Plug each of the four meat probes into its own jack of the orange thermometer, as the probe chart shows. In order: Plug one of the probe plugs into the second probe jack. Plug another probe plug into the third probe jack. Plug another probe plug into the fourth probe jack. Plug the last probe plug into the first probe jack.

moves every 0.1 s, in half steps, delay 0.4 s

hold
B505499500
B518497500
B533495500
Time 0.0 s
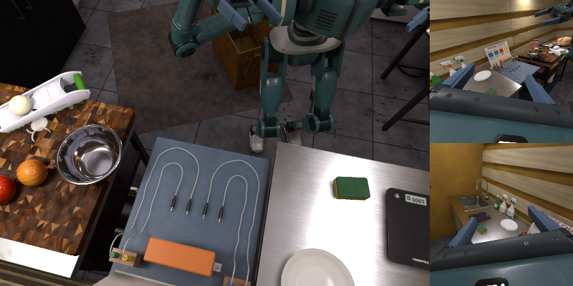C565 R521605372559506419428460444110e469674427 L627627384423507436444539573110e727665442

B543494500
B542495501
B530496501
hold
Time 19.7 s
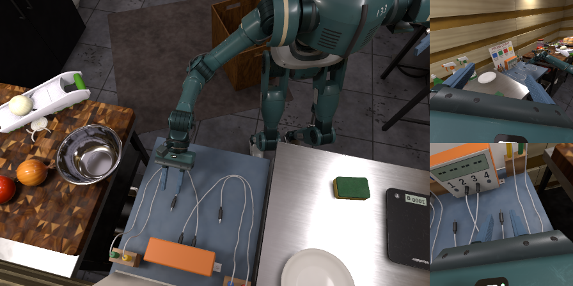C565 R461709310482559421403500523036e482705423 L627627365423507436444539573110e726666423

R501518497
hold
R499504503
hold
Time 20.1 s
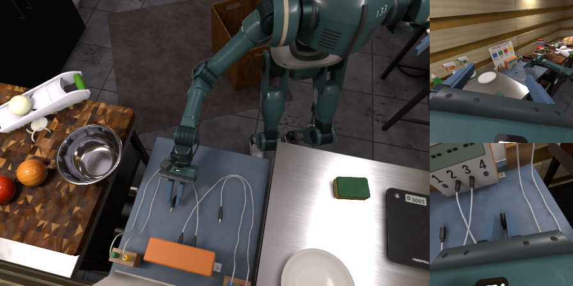C565 R461721304479558421403500525020e486708419 L627627365423507436443539573110e726666422

R500500500
R500498500500500500480
R500500500
R500500500
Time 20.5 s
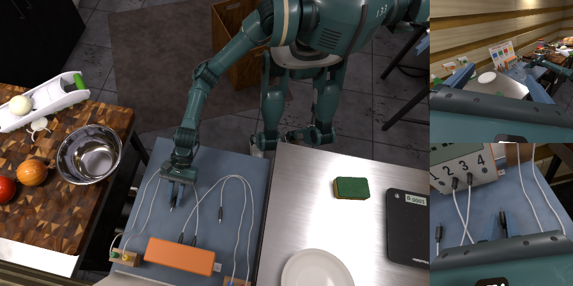C565 R461722304479558421403500525020e487709419 L627627365423507436443539573110e726666423

hold
R501496497
R499476491
R497456478
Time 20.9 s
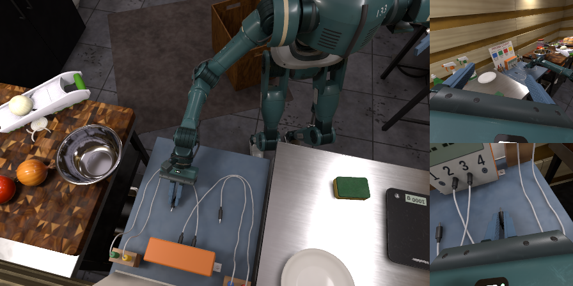C565 R461722304479558421403500525011e487709419 L627627365423507436443539573110e726666423

R501458454500498500500
R502474434500496500500
R502486427500496500500
R501492432498496501500
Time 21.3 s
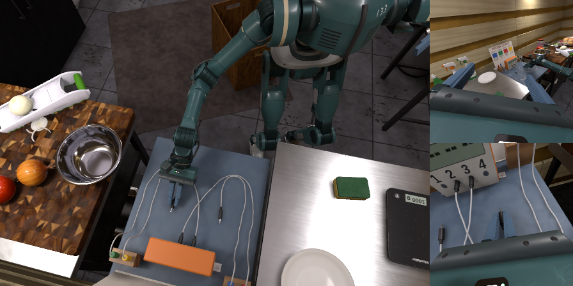C565 R461719302479558421403500526010e486708418 L627627365423507436444539573110e726666423

R497498449
R496500464
R498500482
R500500493
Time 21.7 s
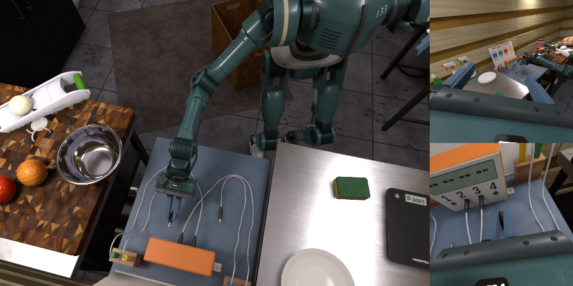C565 R461714289481559421403500524010e486703405 L627627365423507436443539573110e726666423

hold
hold
hold
hold
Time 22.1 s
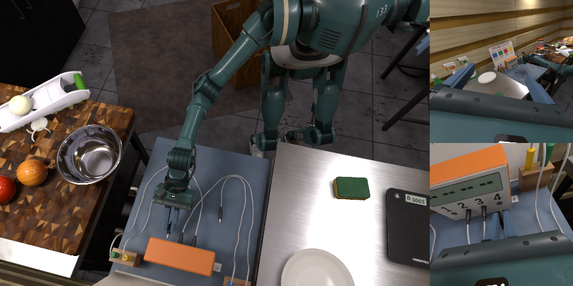C565 R460714283481558421403500523010e488700397 L627627365423507436443539573110e726666423

hold
R499500491
R499500484
R498500482
R496500483
R495500482
R494498477
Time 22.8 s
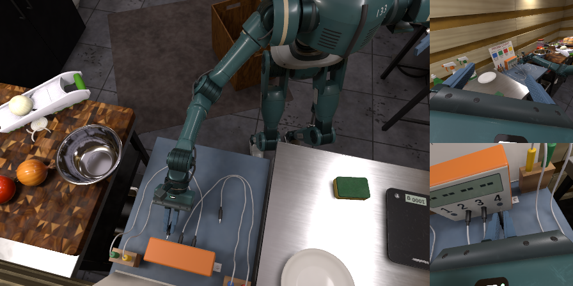C565 R460714281481558421403500523010e488700397 L627627365423507436443539573110e726666423

R497500478
R498500475
hold
hold
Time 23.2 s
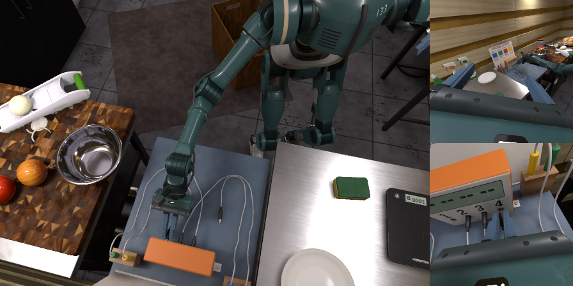C565 R459714278481558421403500523011e490698393 L627627365423507436444539573110e726666423

hold
R501500494
R503500501
R504500502497498499500
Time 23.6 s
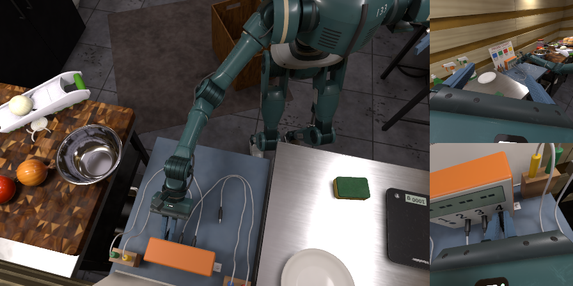C565 R458714277481559422403499524011e491696390 L627626365423507436444539573110e726666423

hold
hold
R504500502500498500510
R504500502500498500507
hold
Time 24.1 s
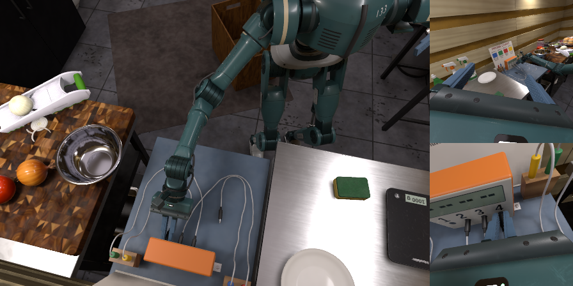C565 R458714277481558421403499523011e490697391 L627627365423508436443539573110e726666422

R500500500
hold
R500502507
R501502512
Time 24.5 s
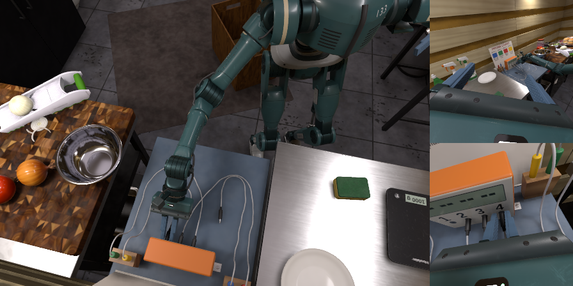C565 R459714277481558421403499523018e490697391 L627627365423507436443539573110e726666423

R499500510
R499500503
hold
hold
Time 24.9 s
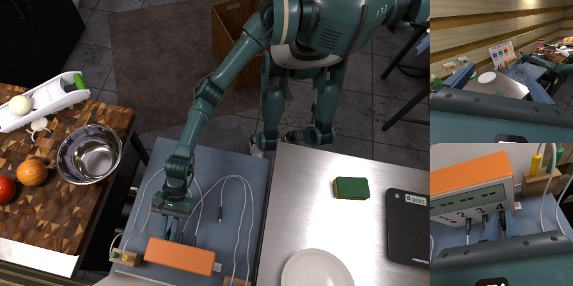C565 R459714277481558421403499522018e490697392 L627627365423507436443539573110e726666423

R500500500500500500482
hold
hold
hold
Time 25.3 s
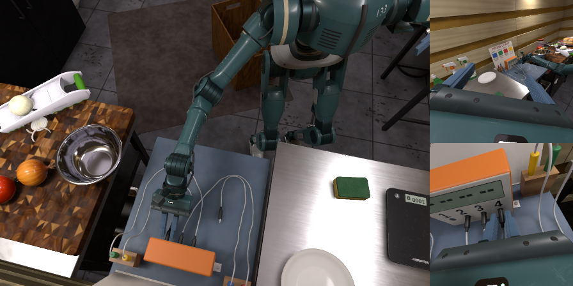C565 R459714278481558421403499522018e489698393 L627627365423507436443539573110e726666423

hold
R499500496
R498500489
R497502485
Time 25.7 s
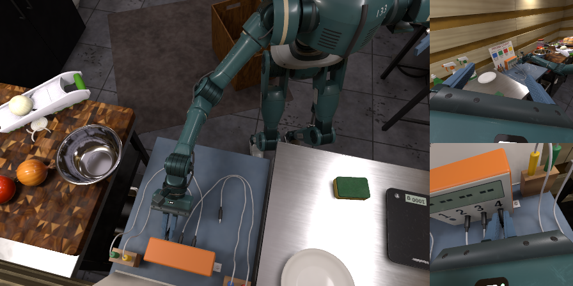C565 R459714278481558421403499522011e489698393 L627627365423507436443539573110e726666423

R496502479
R496502479
hold
hold
hold
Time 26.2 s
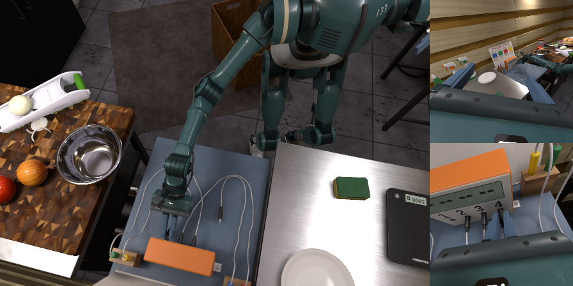C565 R458714278482559421403500522011e489697392 L627626365423507436444539573110e726666423

R499502496
R501502502
R502502503
hold
hold
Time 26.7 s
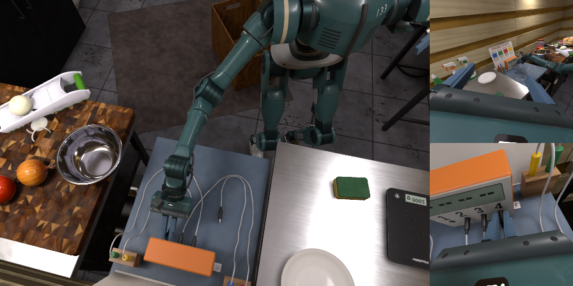C565 R458714277481559422403499523011e490697391 L627627365423507436443539573110e726666423

R501500502502500499510
hold
R501500502
hold
hold
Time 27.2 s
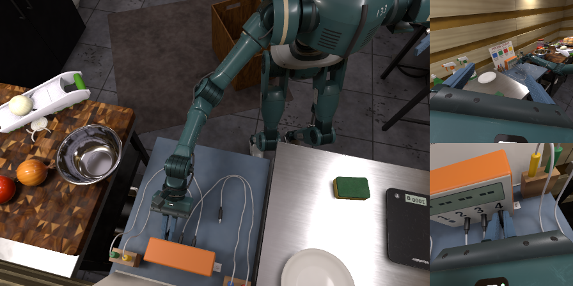C565 R458714277481558421403499523011e490697392 L627627365423507436443539573110e726666423

hold
R503472515500500500515e497504509
R510448529
R535452542
R560476547
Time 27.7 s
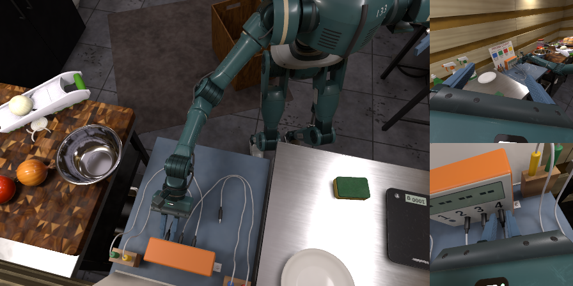C565 R459714278481558421403499523021e490697392 L627627365423507436443539573110e726666423

R577494547
R586504546502500499500
R590510546
R591510547502500499500e523536528
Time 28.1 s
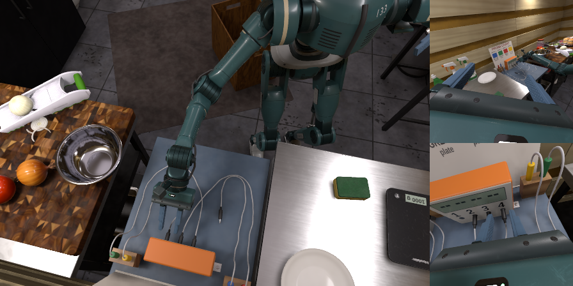C565 R462706283481558421403499523036e488699396 L627627365423507436444539573110e726666423

R591510547
R586508543502500499500
R563508530
R533506514
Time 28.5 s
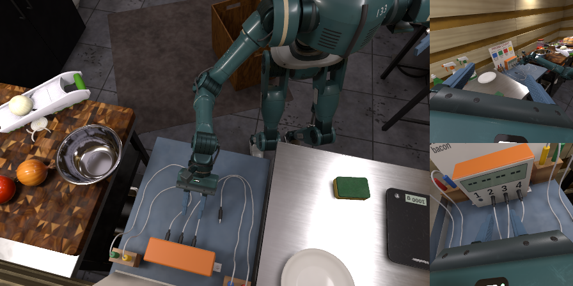C565 R480706293482559421403500522036e489705405 L627627365423507436444539573110e726666423

R513504506
hold
hold
R500502500
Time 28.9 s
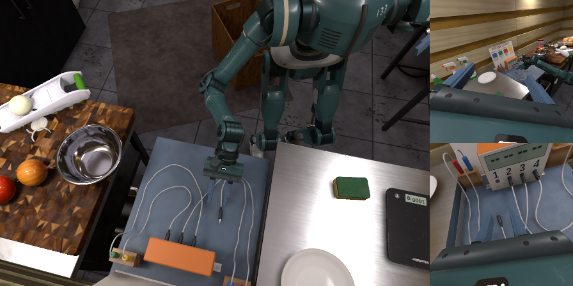C565 R497708301482559422403500522036e493712409 L627627365423507436444539573110e726666423

hold
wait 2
R501518487500490500484
R502536474500480500500
R501544473500478500500
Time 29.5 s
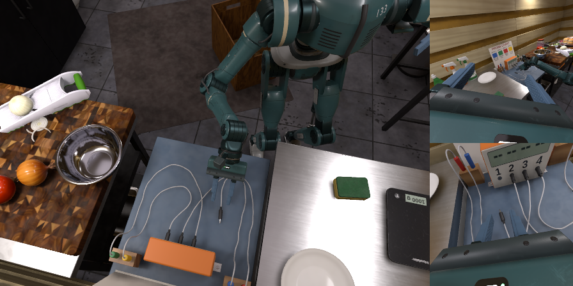C565 R499709302482560422402500522036e494712410 L627627365423507436443539573110e726666423

R500538478500482500500
R500534486500490500500
R502530489
R501524494
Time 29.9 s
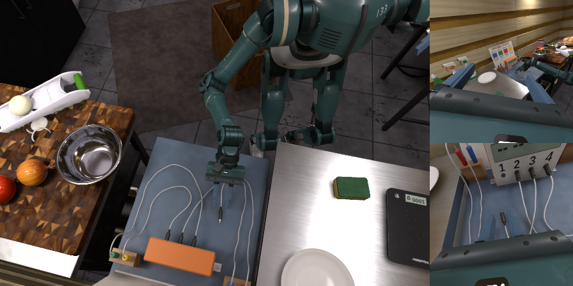C565 R499714299489560421401500513022e493712410 L627627365423507436443539573110e726665423

R501516497
hold
R500502500
hold
